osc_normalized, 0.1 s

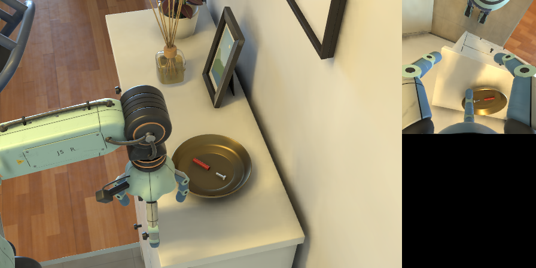R 274 -3 71, 0 0 -100, 15 99 0, 106, tips 0 -64 147, 51 30 147, -51 30 147. Camera 204 -622 964, 17 65 -74, 97 -24 1

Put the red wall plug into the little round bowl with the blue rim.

[0.042, 0.043, -0.009, 0.012, 0.001, -0.056, -0.23, 0.000, 0.015, 0.001, -0.013, -0.010, 0.001, 0.013, -0.010, 0.001]
